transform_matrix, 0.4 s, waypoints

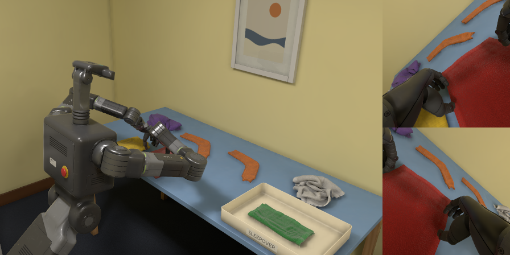R 519 -16 832, 0 0 -100, 100 -7 0, 43, tips 15 18 124, 21 76 126, 4 76 125, -13 77 122, -28 78 110. L 534 189 833, 0 0 -100, -100 7 0, 43, tips 15 -18 125, 21 -76 125, 4 -76 125, -13 -77 121, -28 -79 109. Base. Camera -585 -1214 1721, 65 64 -40, 71 -70 3
right matrix: 0.071 0.997 -0.001 0.519 0.997 -0.071 -0.005 -0.016 -0.005 0.000 -1.000 0.832; gripper: 0.043; thumb: 0.015 0.018 0.124; index: 0.021 0.076 0.126; middle: 0.004 0.076 0.125; ring: -0.013 0.077 0.122; little: -0.028 0.078 0.110
left matrix: -0.071 -0.997 -0.002 0.534 -0.997 0.071 -0.002 0.189 0.002 0.002 -1.000 0.833; gripper: 0.043; thumb: 0.015 -0.018 0.125; index: 0.021 -0.076 0.125; middle: 0.004 -0.076 0.125; ring: -0.013 -0.077 0.121; little: -0.028 -0.079 0.109
base: 0.000 0.000 0.000

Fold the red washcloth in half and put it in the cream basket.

right matrix: 0.074 0.997 -0.002 0.517 0.997 -0.074 -0.001 -0.019 -0.001 -0.002 -1.000 0.797; middle: 0.004 0.076 0.126
left matrix: -0.071 -0.997 -0.002 0.533 -0.997 0.071 -0.002 0.185 0.002 0.002 -1.000 0.797; gripper: 0.044; little: -0.027 -0.078 0.109
